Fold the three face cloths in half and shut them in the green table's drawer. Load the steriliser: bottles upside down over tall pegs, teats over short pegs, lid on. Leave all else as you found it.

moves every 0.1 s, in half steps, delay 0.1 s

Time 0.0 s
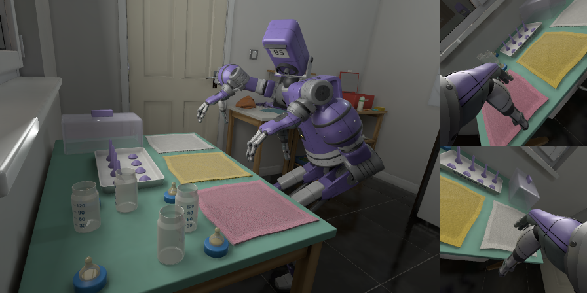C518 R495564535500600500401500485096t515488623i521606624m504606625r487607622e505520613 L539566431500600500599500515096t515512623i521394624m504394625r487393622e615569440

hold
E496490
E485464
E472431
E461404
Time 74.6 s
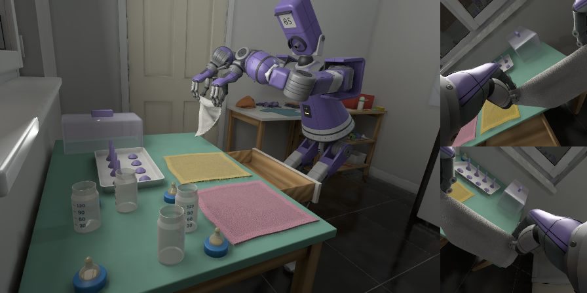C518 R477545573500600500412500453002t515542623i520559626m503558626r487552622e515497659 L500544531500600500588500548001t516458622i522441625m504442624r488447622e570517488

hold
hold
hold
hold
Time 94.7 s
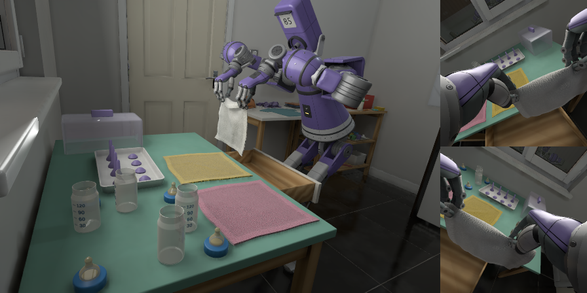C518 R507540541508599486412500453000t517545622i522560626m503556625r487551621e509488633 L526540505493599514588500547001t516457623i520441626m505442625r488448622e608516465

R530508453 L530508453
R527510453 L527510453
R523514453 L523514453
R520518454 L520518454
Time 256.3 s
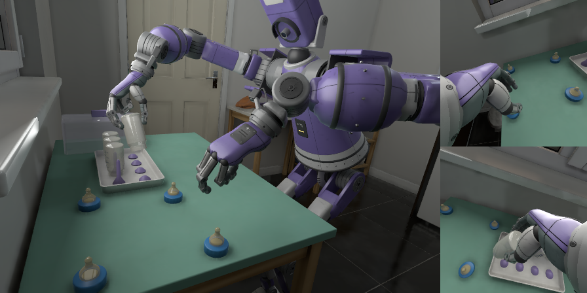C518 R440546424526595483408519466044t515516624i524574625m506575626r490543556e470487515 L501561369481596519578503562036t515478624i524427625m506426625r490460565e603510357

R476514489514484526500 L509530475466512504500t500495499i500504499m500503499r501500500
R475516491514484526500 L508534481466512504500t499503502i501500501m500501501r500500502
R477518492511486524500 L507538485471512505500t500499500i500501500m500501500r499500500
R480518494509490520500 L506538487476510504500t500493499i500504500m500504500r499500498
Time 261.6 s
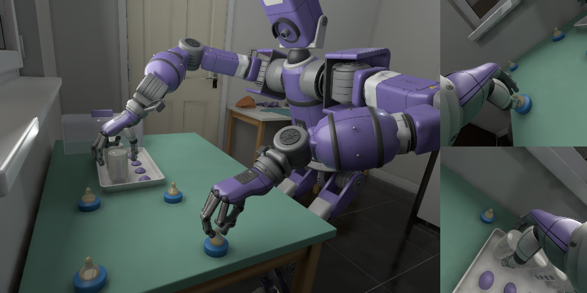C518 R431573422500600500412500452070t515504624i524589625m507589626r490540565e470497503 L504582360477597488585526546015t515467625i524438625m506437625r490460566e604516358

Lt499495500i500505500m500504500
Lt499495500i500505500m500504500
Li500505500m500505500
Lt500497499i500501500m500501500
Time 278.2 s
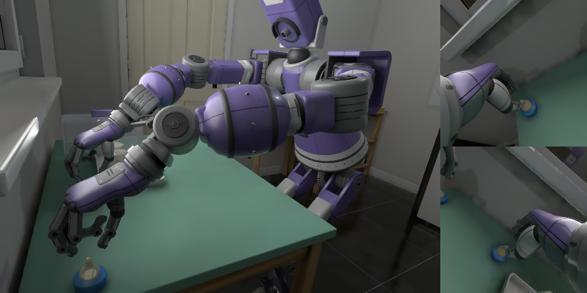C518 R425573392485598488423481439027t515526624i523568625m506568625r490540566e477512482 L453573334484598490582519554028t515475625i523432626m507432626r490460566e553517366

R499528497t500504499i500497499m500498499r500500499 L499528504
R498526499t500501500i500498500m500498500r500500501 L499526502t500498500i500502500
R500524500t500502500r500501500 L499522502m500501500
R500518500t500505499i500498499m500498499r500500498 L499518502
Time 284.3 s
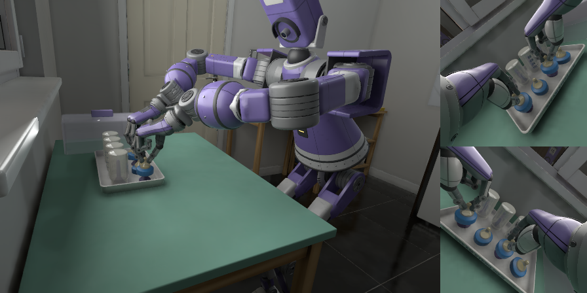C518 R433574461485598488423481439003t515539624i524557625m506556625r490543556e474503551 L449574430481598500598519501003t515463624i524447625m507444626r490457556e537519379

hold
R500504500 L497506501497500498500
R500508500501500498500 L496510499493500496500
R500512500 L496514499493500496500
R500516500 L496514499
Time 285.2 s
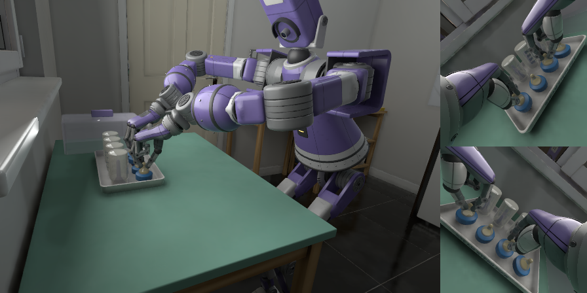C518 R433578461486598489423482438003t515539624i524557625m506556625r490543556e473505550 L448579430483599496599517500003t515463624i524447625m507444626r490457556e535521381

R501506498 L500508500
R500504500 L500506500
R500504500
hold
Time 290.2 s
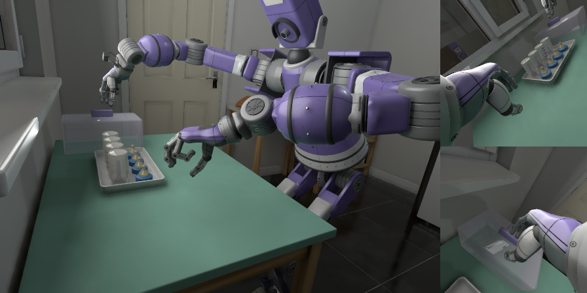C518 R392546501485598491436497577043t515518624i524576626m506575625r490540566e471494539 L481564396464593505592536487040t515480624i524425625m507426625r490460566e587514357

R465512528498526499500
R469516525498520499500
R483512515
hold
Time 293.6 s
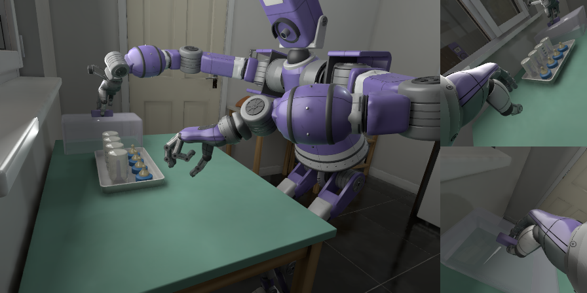C518 R384558508485599492450500587012t515533624i523560625m506560625r490540565e468502530 L481564396464593505592536487040t515480624i524425625m507426625r490460566e587514357

Rt503530487i497484494m499486493r500500497
hold
Rr500500497
Rr500501497
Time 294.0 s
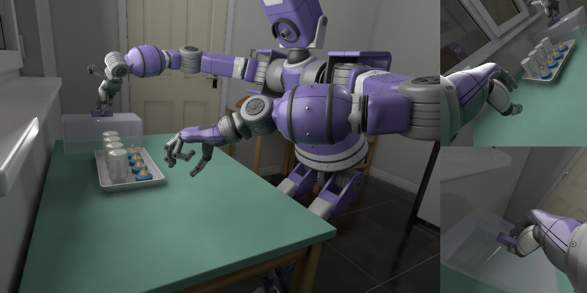C518 R384558508485598492450500587010t515534624i523559625m506560625r490540561e468502530 L481564396464593505592536487040t515480624i524425625m507426625r490460566e587514357

hold
Rr500501497
R502500501
hold
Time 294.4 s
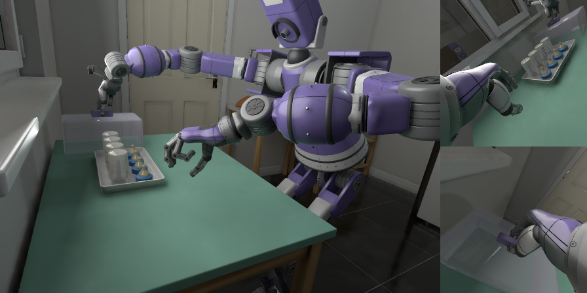C518 R384558508485598492450500587010t515534624i523559626m506560625r490541558e468502530 L481564396464593505592536487040t515480624i524425625m507426625r490460566e587514357

Rr500501499
hold
hold
R502494501
R502488501
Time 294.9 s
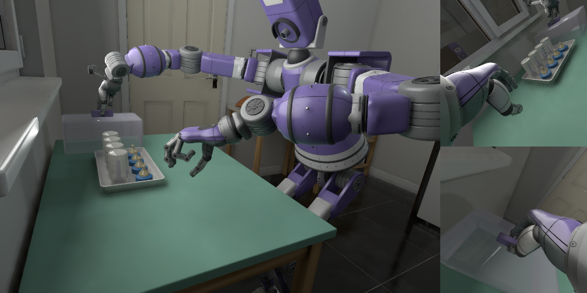C518 R384558508485599492450500587010t515534624i523559626m506560625r490542556e468502530 L481564396464593505592536487040t515480624i524425625m507426625r490460566e587514357

R500480500
R500474500
R501464498
R503456499
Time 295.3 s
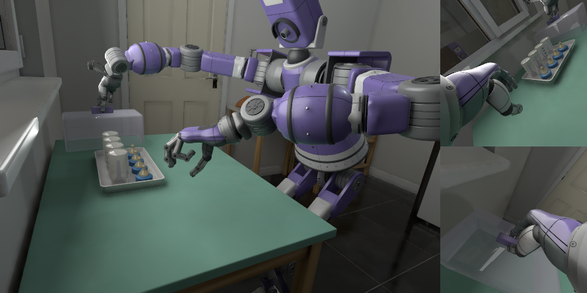C518 R384554508485599492450500587010t515534624i523559626m506560625r490542556e468500530 L481564396464593505592536487040t515480624i524425625m507426625r490460566e587514357

R508452503500498500500
R514452504500496500500
R518452505500494500500
R519454503500492500500
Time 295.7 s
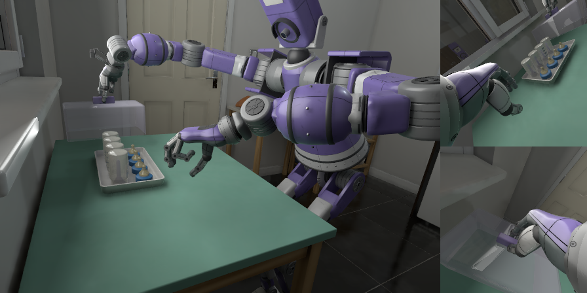C518 R386544509485598491449500586010t515534624i523559626m506560625r490542556e469495533 L481564396464593505592536487040t515480624i524425625m507426625r490460566e586514357

R522452500500490500500
R521458497500490500500
R514474497
R504490501
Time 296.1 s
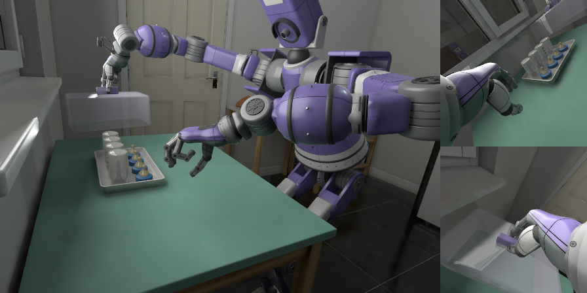C518 R390535509485598490443499582010t515534624i523559626m506560625r490542556e472491539 L481564396464593505592536487040t515480624i524425625m507426625r490460566e587514357

R500498500498498499500
hold
hold
R512484493500490500500
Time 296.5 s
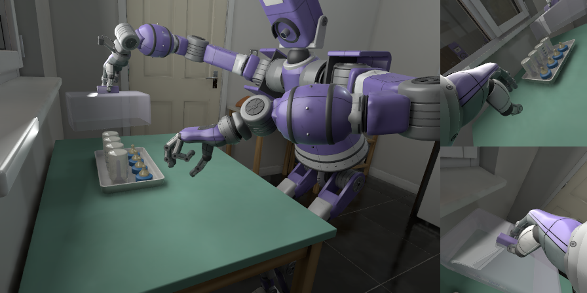C518 R391534509486598490442500582010t515534624i523559626m506560625r490542556e472491540 L481564396464593505592536487040t515480624i524425625m507426625r490460566e587514357

R520470487500478500500
R524468482500474500500e514480526
R524474478500474500500
R525482473501474498500
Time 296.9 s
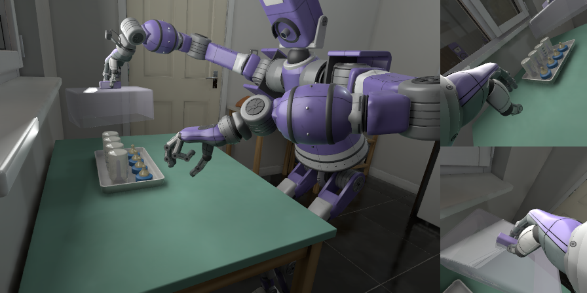C518 R395529506487598488430500572010t515534624i523559626m506560625r490542556e474488544 L481564396464593505592536487040t515480624i524425625m507426625r490460566e587514357

R522486469501472498500
R522490466500474500500
R522494462500474500500
R521496461500474500500
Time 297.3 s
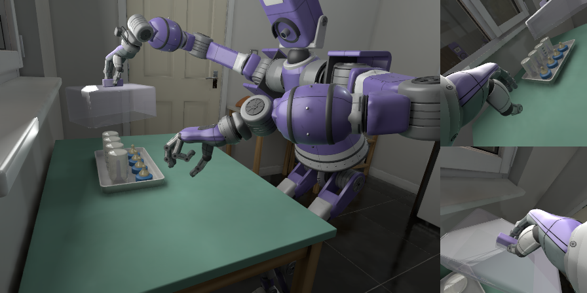C518 R400527499490599486417499556010t515534624i523559626m506560625r490542556e476487548 L481564396464593505592536487040t515480624i524425625m507426625r490460566e587514357

R522498459498474499500
R522500462498474499500
R522500462500474500500
R522498459500474500500
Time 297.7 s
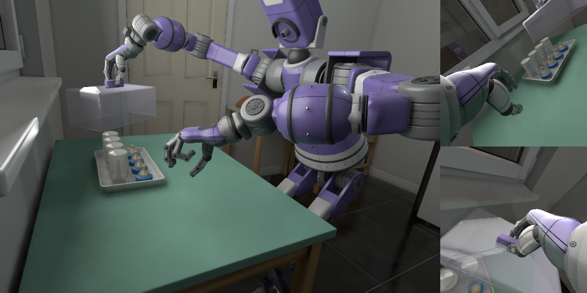C518 R405526490493599484408500539010t515534624i523559626m506560625r490542556e476487549 L481564396464593505592536487040t515480624i524425625m507426625r490460566e586514357

R522498459500474500500
R522498462500474500500
R522498462498474499500
R521498461498474499500
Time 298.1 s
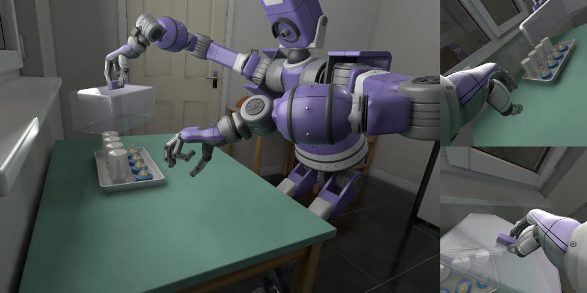C518 R410526481496599483402499520010t515534624i523559626m506560625r490542556e476487549 L481564396464593505592536487040t515480624i524425625m507426625r490460566e586514357

R522498459500474500500
R522498459500474500500e501494496
R522498459500474500500e501494496
R523498460500474500500e499498494
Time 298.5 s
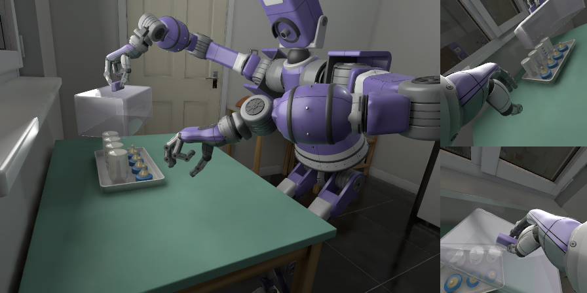C518 R415526472500599483400500500010t515534624i523559626m506560625r490542556e475487547 L481564396464593505592536487040t515480624i524425625m507426625r490460566e586514357

R523500460500474500500e497500491
R521498461498474499500
R521498461498474499500
R521500461500474500500
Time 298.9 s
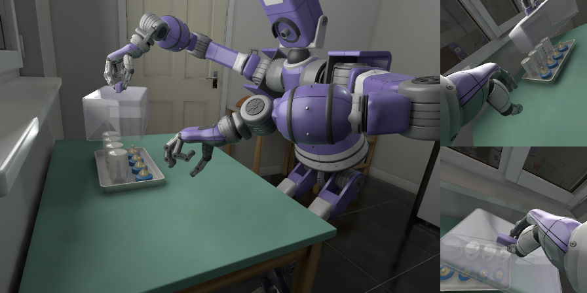C518 R419526463503598483402500480010t515534624i523559626m506560625r490542556e475487545 L481564396464593505592536487040t515480624i524425625m507426625r490460566e586514357

R522502459500474500500
R522502459500474500500
R520504463500476500500
R520506463500482500500
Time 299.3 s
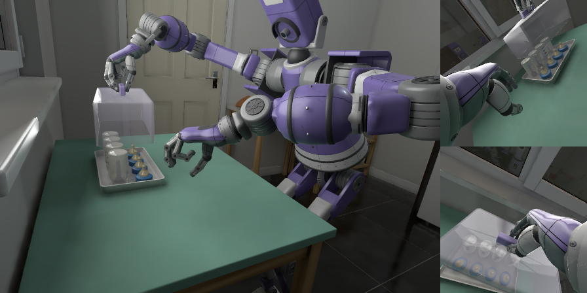C518 R424527454507599484408500461010t515534624i523559626m506560625r490542556e473488542 L481564396464593505592536487040t515480624i524425625m507426625r490460566e586514357

R519506467498488499500
R513504480
R503500495499498502500
hold
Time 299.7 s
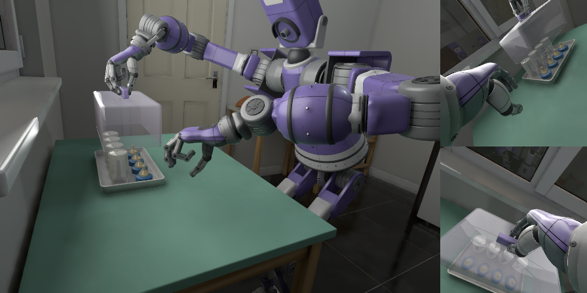C518 R427528449508598484411500454010t515534624i523559626m506560625r490542556e472488538 L481564396464593505592536487040t515480624i524425625m507426625r490460566e586514357

R499500502500500500500
hold
R500502500498502499500
R501506498496502499500
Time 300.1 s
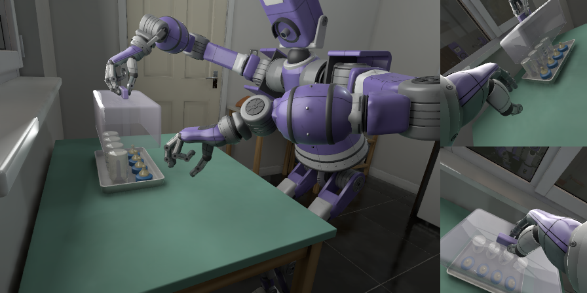C518 R427528449508598484411499454010t515534624i523559626m506560625r490542556e472488538 L481564396464593505592536487040t515480624i524425625m507426625r490460566e587514357

R501514498496502499500
R499518497497502501500e501502506
R499528497
R501536498
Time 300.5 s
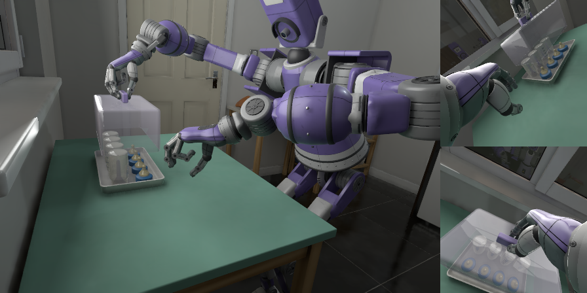C518 R427532448507598482411498455010t515534624i523559626m506560625r490542556e472489539 L481564396464593505592536487040t515480624i524425625m507426625r490460566e587514357

R502544501
R500542500
R500540500
R500540500i498484493m500487494r500501500
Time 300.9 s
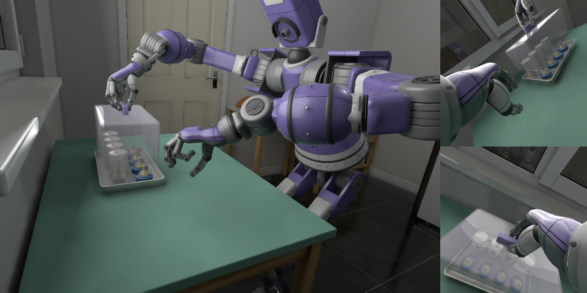C518 R427541448507598482411498455010t515534624i523559626m506560625r490542556e471493540 L481564396464593505592536487040t515480624i524425625m507426625r490460566e587514357

R500534500
R500528500
R502520501
R501514503
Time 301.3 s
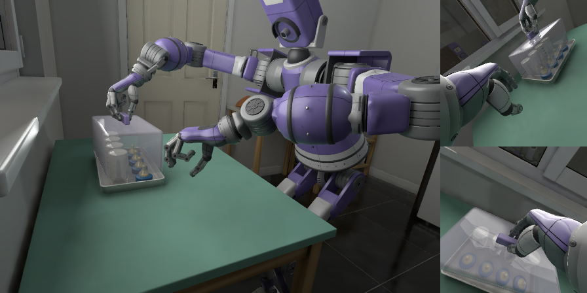C518 R427548448507598482411498455010t514534624i524558625m507560625r490543556e471496540 L481564396464593505592536487040t515480624i524425625m507426625r490460566e586514357

R499506502
hold
hold
Rt505530486i497485494
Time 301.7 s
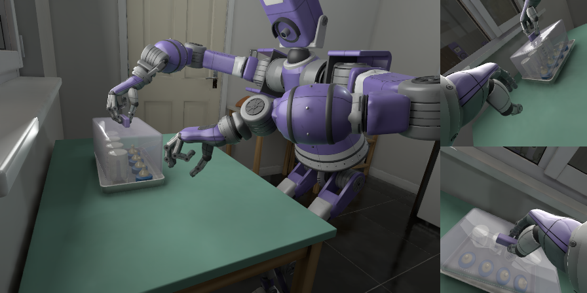C518 R427550448507598482411498455010t514534624i524558625m507560625r490543556e470497540 L481564396464593505592536487040t515480624i524425625m507426625r490460566e586514357

hold
R500498500500502500500
R500500500500504500500
R500500500500504500500
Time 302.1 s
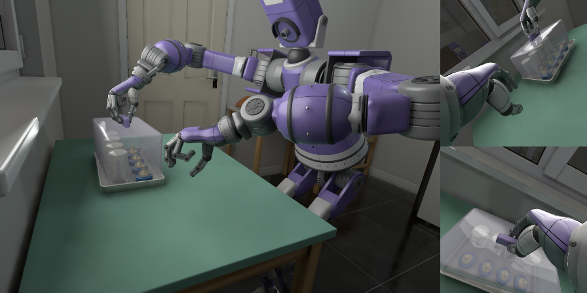C518 R427550448507598481410498456010t514534624i525559625m507560625r490543556e470497540 L481564396464593505592536487040t515480624i524425625m507426625r490460566e586514357

R502500501503504499500t506529487m498485493
R502500501503504499500
R500500500502504501500
R500500500502504501500
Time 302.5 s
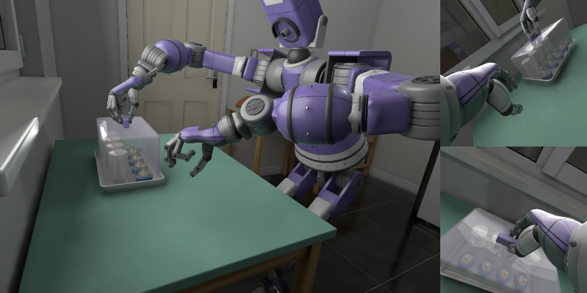C518 R427550448507598482409499459010t515534624i525559625m505559625r490543556e470497539 L481564396464593505592536487040t515480624i524425625m507426625r490460566e587514357

R500500500503504499500m500487494
R502500501503504499500
hold
R500500500500502500500
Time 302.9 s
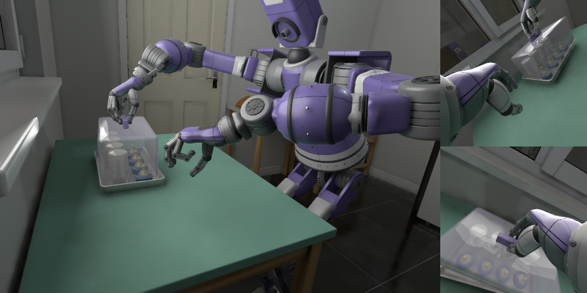C518 R427550449506598484408500462010t516534624i525559625m505559625r490543556e470497538 L481564396464593505592536487040t515480624i524425625m507426625r490460566e587514357

hold
hold
R500498500
hold
hold
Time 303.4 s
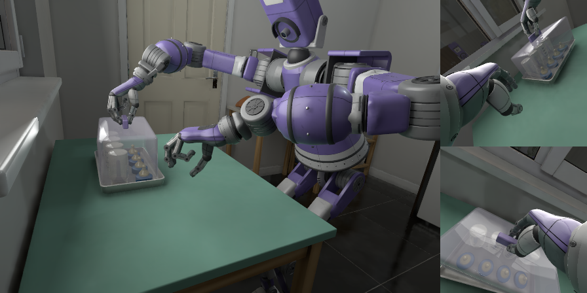C518 R427551449506598484407500462010t516534624i525559625m505559625r490543556e470497538 L481564396464593505592536487040t515480624i524425625m507426625r490460566e586514357

R500498500500498500500
hold
R500500500500498500500i496483493
R500500500499496502500e502494504
R499500502499496502500
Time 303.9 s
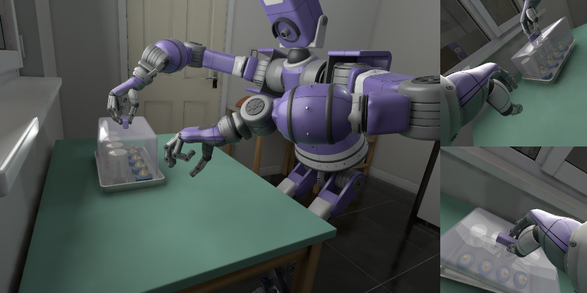C518 R427551449506599484408500461010t516534624i525559625m505559625r490543556e470497538 L481564396464593505592536487040t515480624i524425625m507426625r490460566e587514357

R501498503500496500500
R502498501498496499500
R500500500498496499500
R500500500500496500500
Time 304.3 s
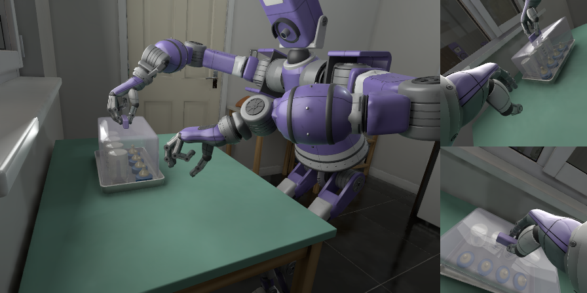C518 R427551449507598483409499458010t516534624i524559625m505559625r490543556e470496539 L481564396464593505592536487040t515480624i524425625m507426625r490460566e587514357

hold
R500500500499498502500
hold
R500500500500498500500
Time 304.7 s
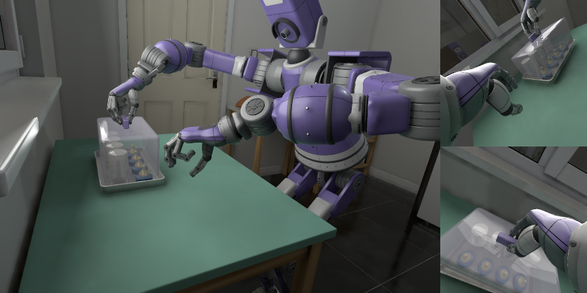C518 R427551449506598483410498456010t516534624i524559625m505559625r490543556e470496539 L481564396464593505592536487040t515480624i524425625m507426625r490460566e587514357

R500498500
hold
hold
R500500500t504529487
R500502500
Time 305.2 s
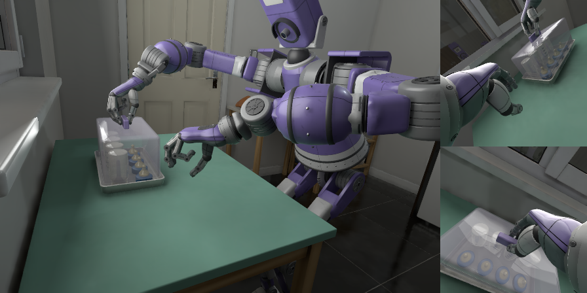C518 R427551449507598483411498455010t516534624i524559625m505559625r490543556e471497539 L481564396464593505592536487040t515480624i524425625m507426625r490460566e587514357

R500504500
R502506501497498501500
R502508501
R499508502
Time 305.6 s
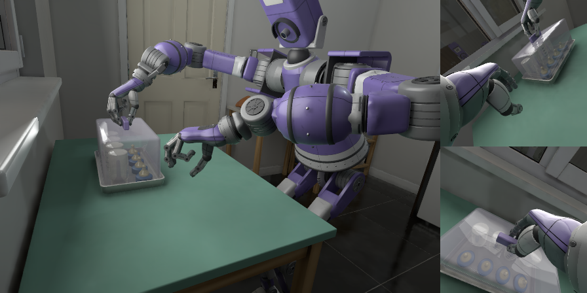C518 R427552449507598482411498455010t515534624i524559625m505559625r490543556e470497540 L481564396464593505592536487040t515480624i524425625m507426625r490460566e587514357

R499508502
R500508500
R500508500
R500510500
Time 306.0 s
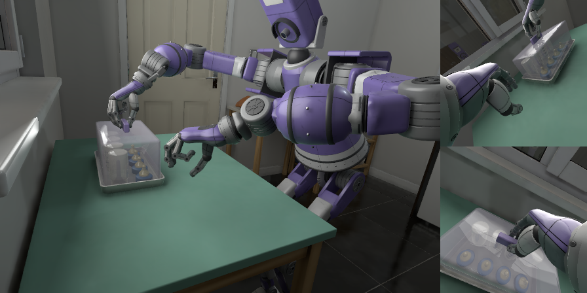C518 R427554449506598482411498455010t515534624i524559625m505559625r490543556e470498540 L481564396464593505592536487040t515480624i524425625m507426625r490460566e587514357

R500508500
R500508500
R500506500
R500504500
